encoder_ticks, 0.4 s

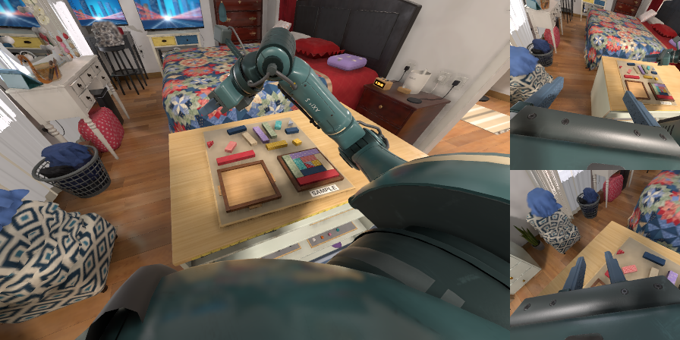R joints 57 43 -31 120 -119 82 14, 517 -148 1062, 67 45 -59, 62 -78 11, 36. L joints 32 77 63 142 -59 105 42, 222 295 1209, 85 -29 -45, -33 -94 -1, 110. Torso joints 329. Base. Head -30 46. Camera 99 -40 1259, 60 -35 -72, -50 -87 0
2693,2540,1698,3417,698,2977,2202,36,2409,2921,2760,3669,1372,3243,2530,110,329,0,0,2048,1708,2570

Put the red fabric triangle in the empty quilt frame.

2718,2467,1609,3360,499,3036,2366,36,2409,2921,2760,3669,1372,3243,2530,110,329,0,0,2048,1709,2569
